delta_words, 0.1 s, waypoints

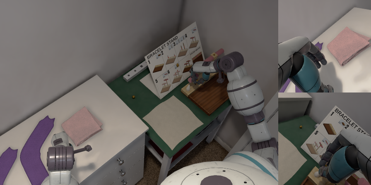R 314 1159 841, -2 100 2, -83 -3 56, 2, tips 23 46 152, 30 65 153, 5 72 155. L -308 1100 419, 0 100 0, 52 -1 -86, 60, tips 21 -18 153, 30 -98 154, 6 -98 154. Base. Camera 1364, 0 83 55, 100 0 0

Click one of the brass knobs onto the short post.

R right 23 up 2 away 72 tipaway 0 close 2t499515495i499495498m501489494 L left 1 away 1 tipaway 0 open 1t500500500i500500500m500500500 B499500500
